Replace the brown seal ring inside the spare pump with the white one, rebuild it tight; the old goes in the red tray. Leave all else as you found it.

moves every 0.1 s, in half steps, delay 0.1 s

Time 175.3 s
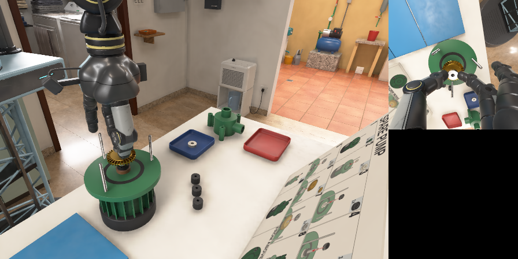C531 R465567351499600500447500585020t500477676i530594676m500519678r470596676e366441334

R500492500
R500482500
R500470500
R501462503500504500500
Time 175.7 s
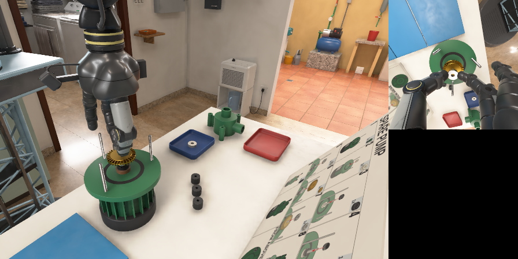C531 R465564351499600500447500585020t500477676i530594676m500519678r470596676e365440335

R504464515500526500500e495478524
R505470531500554500500
R507488543500574500500
R508504548500582500500
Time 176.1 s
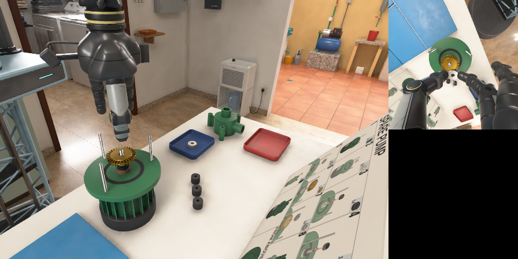C531 R466557355500600500471500596020t500477676i530594676m500519678r470596676e364435341

R508518548500586500500
R507522547500586500500
R507524547500586500500e536480550
R507528547500584500500
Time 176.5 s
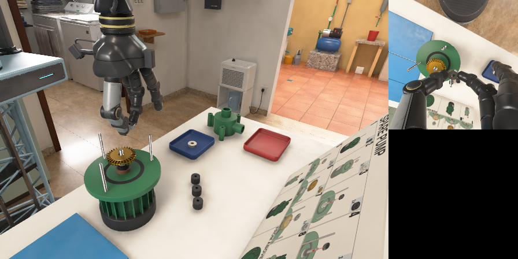C531 R468561365500600500532500595020t500477676i530594676m500519678r470596676e372427354

R508532545500582500500
R509536546501582498500
R507538547501582498500
R506544545500582500500
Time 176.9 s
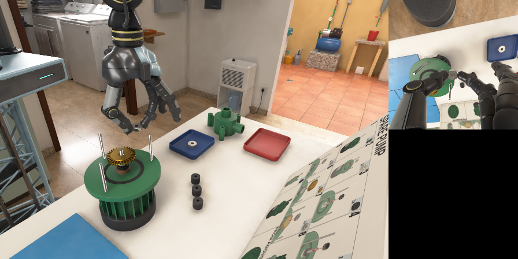C531 R469569375500600501581499559020t500477676i530594676m500519678r470596676e380424364

R508546545500580500500e549502536
R508552545500578500500e552506535
R505558542498576499500e556510537
R505566542498574499500
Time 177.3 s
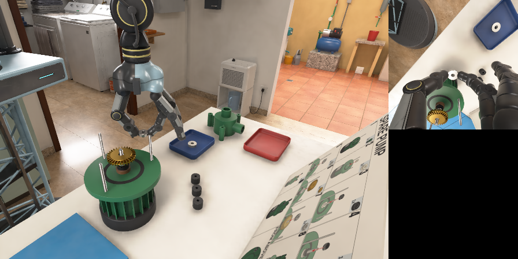C531 R471579384500600501600500505020t500477676i530594676m500519678r470596676e391425372

R506578540500568500500
R505588536500562500500
R504590524499544497500
R502582514499522497500
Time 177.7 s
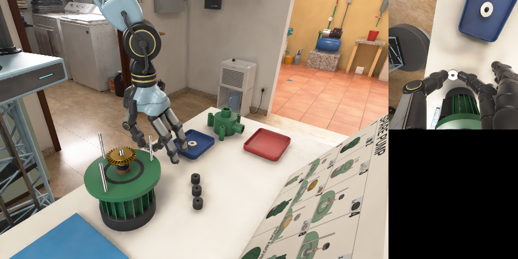C531 R472596392500600500591500458020t500477676i530594676m500519678r470596676e406430379

R497562505498508499500
R498542499
R500524500m500483494r500499500
R500514500
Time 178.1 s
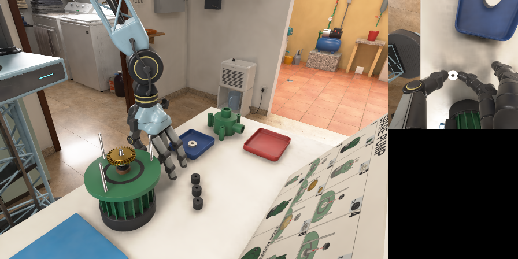C531 R472608393500600500588500452020t500477676i530594676m500519678r470596676e417437382

R498508499
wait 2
Rt500506498m500490497
Rt500501500m500499500
R500502500500498500500t500499500m500501500
Rt500499500
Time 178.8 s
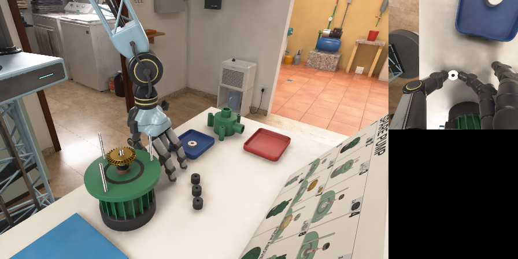C531 R472609393501600500588499453020t500477676i530594676m500520678r470595676e418438383

Rt500499500m500501500
Rt500498500
R498492499t500495500i500502499m500505500r500502499
R498480499500502500500t500490500i500516492m500510500r500514493
R500456500t500487500i500520489m500513500r500520489
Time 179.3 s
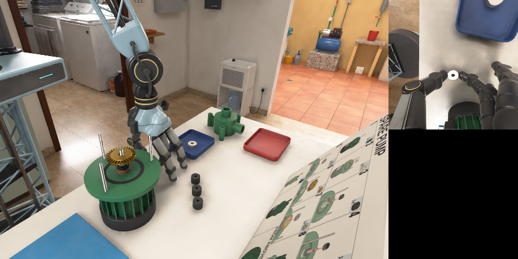C531 R472609393501600500588499453025t500474676i530595676m500523678r470595676e418438383

R501434498t500488500m500512500r500517490
R499408493500498500500t500488500i500516489m500511500r500516489e428452489
R499390484t500489500m500510500r500512491e413446488
R496380471502496501500i500509493e407446496
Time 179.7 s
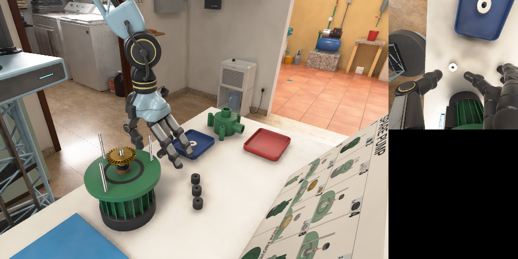C531 R472596392501600499588499453053t500461676i530616664m500537678r470616664e408430383

R495380463502492501500t500496500r500504497e407450501
R492384446502490501500
R489392429502488501500
R486408412500484500500
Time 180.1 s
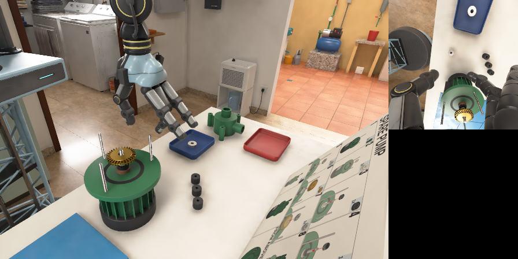C531 R471571385502600499591498458066t500454676i530624658m500543678r470624658e389420383

R485426400500482500500r500502498
R484452391500482500500
R483478390500482500500
R487506410500484500500
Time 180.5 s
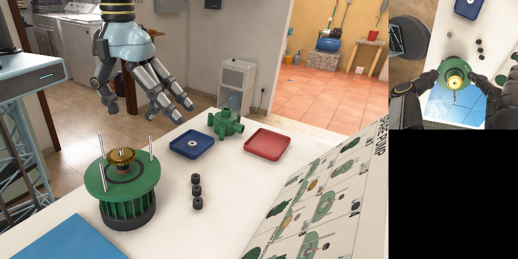C531 R468555365503600499595497469066t500454676i530624657m500544678r470623658e376415382

R489524438499488502500e503516455
R496526467
R498518486
R499508497
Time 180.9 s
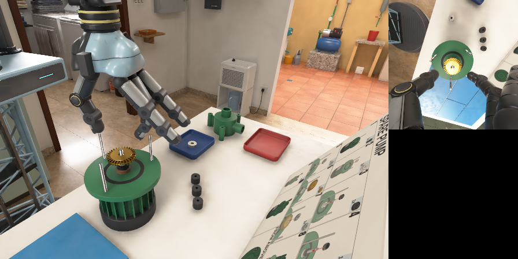C531 R466558351502600500597498477066t500454676i530624657m500544678r470623659e375418373

hold
R500502500
hold
hold
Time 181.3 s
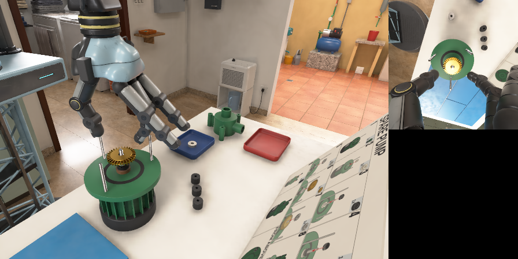C531 R465559350502600499597498477066t500454676i530624657m500544678r470623659e376418373

hold
R500508500
R501520503501500498500
R501534503
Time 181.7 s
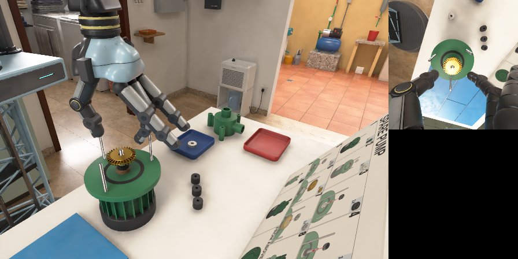C531 R465560350502600499597498477066t500454676i530624657m500544678r470623659e376419373

R500542500
R500542500
R500536500
R500526500
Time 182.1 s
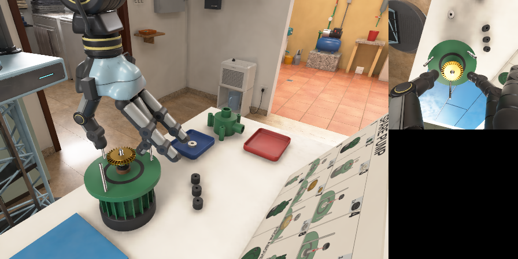C531 R466568351503600500597497477066t500454676i530624657m500544678r470623659e380421369

R500518500
hold
hold
hold
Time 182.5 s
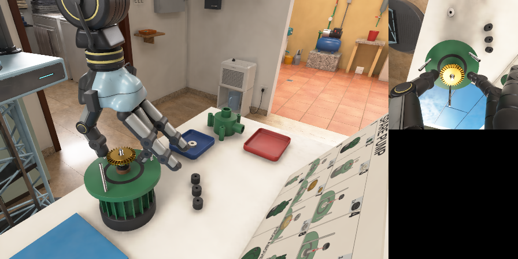C531 R466572351503600500597497477066t500454676i530624657m500544678r470623659e382423368

Rt500503500m500496500r500502498
Rt500505500m500495500
Rm500495500
Rt500505500m500494500
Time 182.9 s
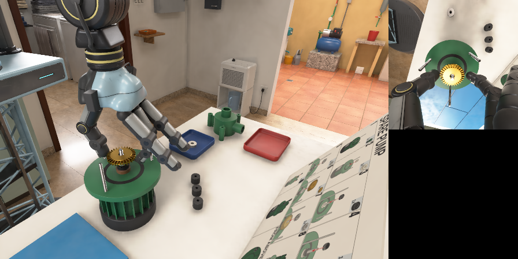C531 R466572351503600500597497477060t500457676i530624657m500540678r470622659e382423368

Rt500500501m500494500
Rt500499500m500494500
R500500500t500501500m500498500
Rt500506499i500499501m500494498r500501499
Rt500511498i500495504m500489497r500497502
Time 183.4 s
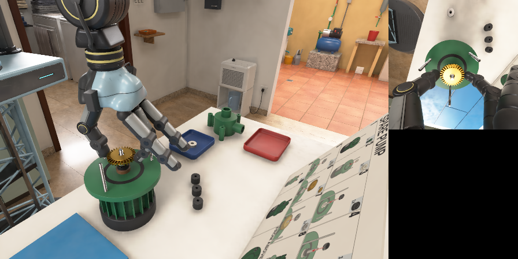C531 R466572351503600500597497477055t500457676i530624657m500535679r470622659e382423368

Rt500512498i500491508m500485496r500493506
R500496500r500492506
R500488500t500511498i500492506m500484496r500494504
R500478500i500492506r500495503
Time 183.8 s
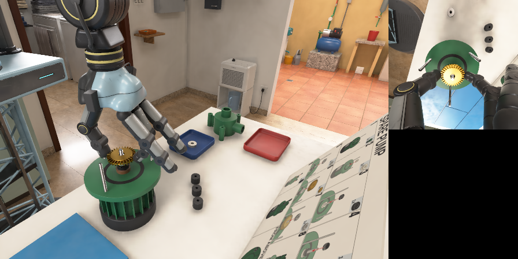C531 R466572351503600500597497477052t500460676i530617664m500535678r470614666e382423368

R500466500i500492505r500493504
R500450500i500493505r500492505
R500436500r500492505
R500438513500502500500i500496503r500493504
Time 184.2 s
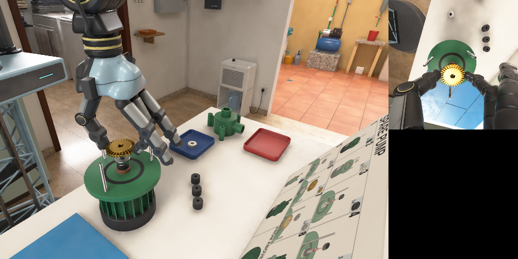C531 R466565351503600500597497477052t500460676i530608670m500535678r470606671e379420371

R505454536500506500500i500501499
R511480562499512502500
R514504584499516502500e513494528
R514526597502516501500i500503498r500498501
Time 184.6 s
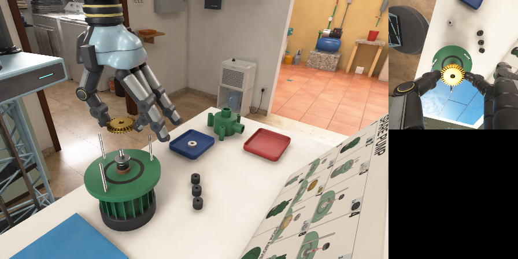C531 R467556358503600499596497473052t500460676i530604673m500535678r470600674e375416378

R514544597502516501500
R515560591500516500500
R512574583500514500500
R509584570501512498500
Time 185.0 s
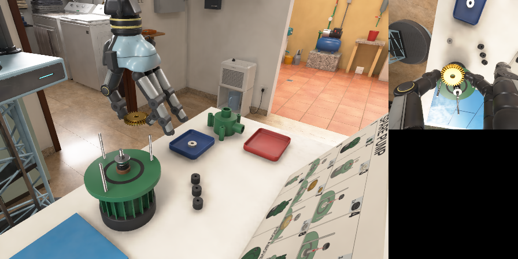C531 R470565377502600499592498461052t500460676i530604673m500535678r470598675e383417383

R509592557501510498500
R508600545500508500500
R504606535500506500500
R501602521e577550496
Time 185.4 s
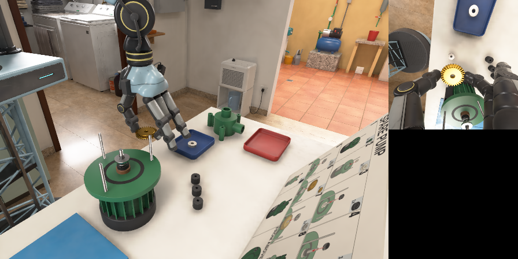C531 R472584390502600499589498454052t500460676i530604673m500535678r470598675e399424383

R500590509e566546495
R499570502e551538499
R500546500e534526503
R500528500e521516503
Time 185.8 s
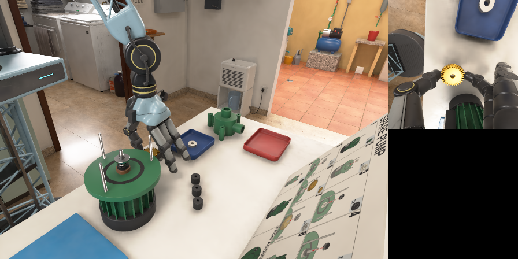C531 R472603393502600499588498453052t500460676i530604673m500535678r470598675e413434383

R500516500e514510502
R500510500
hold
R498500499
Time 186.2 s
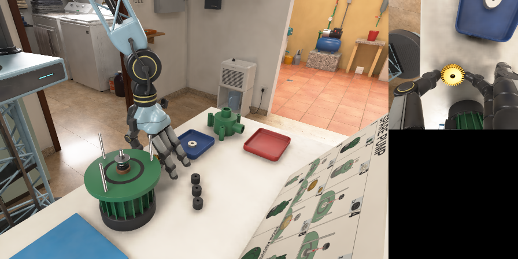C531 R472608393502600499588498453052t500460676i530604673m500535678r470598675e417437383

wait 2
Rt500505499i500502499m500492498
Rt500499500i500501500m500499500
Rm500501500
Rt500499500i500499500
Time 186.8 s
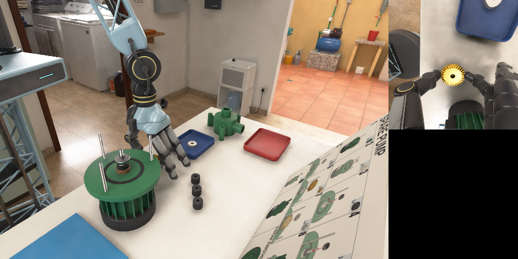C531 R472608393502600499588498453053t500460676i530605672m500536678r470598675e417437383

R500500500500498500500t500499500m500501500
Rt500499500i500502499m500501500r500502499
R500492500500500500500t500495500i500506496m500505500r500503498
R500480500500504500500t500493500i500516490m500508500r500514491
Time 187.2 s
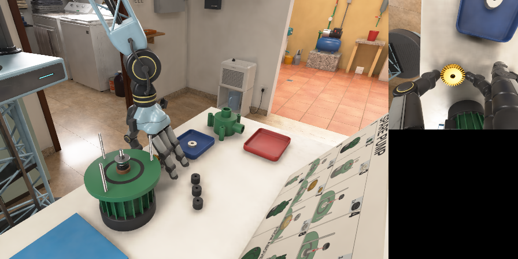C531 R472608393502600499589498454056t500458676i530600675m500537678r470598675e417437383

R500464500t500495500i500512492m500506500r500516490
R500452500t500498500i500517488r500518488
R500450500i500510492r500513490
R498456499t500501500r500510492
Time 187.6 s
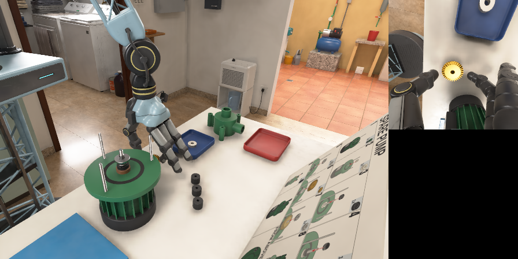C531 R472601393503600499588497452068t500453676i530612668m500544678r470614665e412433383

R500474500i500505496
R500490500i500506495
Rr500501499
Ri500505496
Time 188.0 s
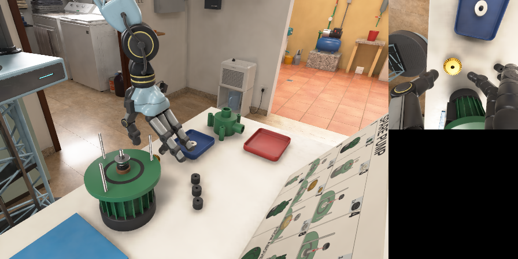C531 R472595393502600499588497452067t500453676i530617663m500544678r470624657e407429384

R500500500i500505496
Rt500493503m500507502
Rt500478505i500504497m500522504
Rt500464503m500536502
